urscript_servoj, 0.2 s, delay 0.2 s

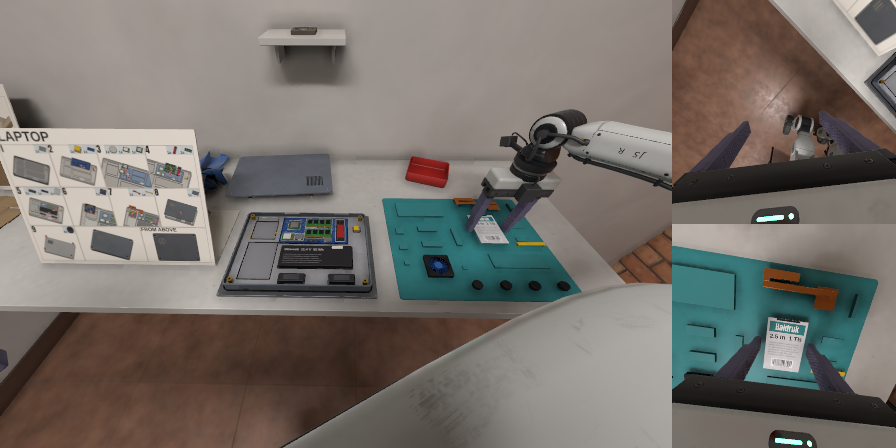R joints 82 92 -90 93 -90 81 26, 356 -566 825, 0 0 -100, -42 -91 0, 84. L joints 109 79 -83 126 -72 108 -106, 320 340 997, 0 0 -100, 42 -91 0, 128. Torso joints 305. Base. Head -24 47. Camera 143 -32 1274, 62 -28 -73, -41 -91 0
servoj([1.4291, 1.6097, -1.5768, 1.6308, -1.5756, 1.4205, 0.4588]) # right
rq_move(87) # right
servoj([1.9018, 1.3862, -1.4539, 2.1954, -1.2526, 1.8895, -1.8454]) # left
rq_move(0) # left
set_torso([0.305])
set_base([0.000, 0.000, 0.0000])
set_head([-0.4198, 0.8190])

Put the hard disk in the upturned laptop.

rq_move(131) # right
set_base([0.000, 0.000, -0.0004])
